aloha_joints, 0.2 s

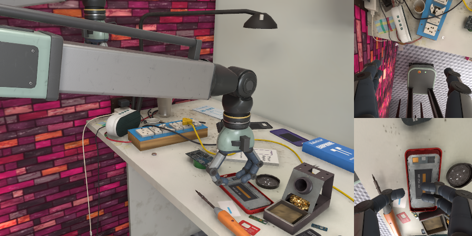R joints 9 79 261 0 -78 11, 717 -281 34, 3 -1 -100, 94 -35 3, 29, tips 0 -24 130, 12 22 130, -12 22 130. L joints 0 98 170 0 -98 90, 635 173 239, 0 0 -100, 0 -100 0, 126, tips 0 75 145, 12 -74 147, -12 -74 147. Torso joints 646. Camera 148 -692 440, 64 69 -34, 73 -68 1
[0.006, 1.703, 0.170, 0.000, -1.703, 1.565, 1.00, 0.000, 0.075, 0.145, 0.012, -0.074, 0.147, -0.012, -0.074, 0.147, 0.162, 1.382, 0.261, -0.008, -1.355, 0.193, 0.23, 0.000, -0.024, 0.130, 0.012, 0.022, 0.130, -0.012, 0.022, 0.130, 0.646]

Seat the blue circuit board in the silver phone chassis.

[0.005, 1.703, 0.170, 0.000, -1.703, 1.565, 1.00, 0.000, 0.075, 0.145, 0.012, -0.074, 0.147, -0.012, -0.074, 0.147, 0.153, 1.408, 0.260, -0.008, -1.382, 0.201, 0.28, 0.000, -0.027, 0.130, 0.012, 0.026, 0.131, -0.012, 0.026, 0.130, 0.646]
